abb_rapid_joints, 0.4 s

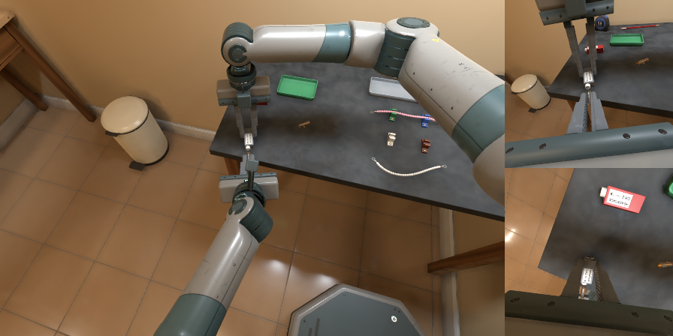R joints 48 67 -48 90 85 -93 87, 544 -522 22, -6 16 -98, -94 -34 0, 24. L joints 73 -15 -106 79 -152 32 -120, 515 -431 23, 28 -78 -56, -94 -34 0, 8. Torso joints 650. Camera 367 -96 652, 18 -44 -88, -96 -28 -6
T_ROB_R: MoveAbsJ [47.8,67.2,-47.6,89.5,84.7,-92.8,86.7], vmax, fine, tool0;
T_ROB_R: g_MoveTo 24.0;
T_ROB_L: MoveAbsJ [73.4,-15.1,-106.5,79.4,-152.3,32.3,-120.1], vmax, fine, tool0;
T_ROB_L: g_MoveTo 7.8;
Set_torso [649.7];

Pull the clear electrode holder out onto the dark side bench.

T_ROB_R: MoveAbsJ [47.7,67.3,-47.6,89.5,84.6,-92.7,86.6], vmax, fine, tool0;
T_ROB_R: g_MoveTo 0.0;
T_ROB_L: MoveAbsJ [72.0,-19.5,-106.0,78.0,-153.4,35.6,-119.1], vmax, fine, tool0;
T_ROB_L: g_MoveTo 0.0;
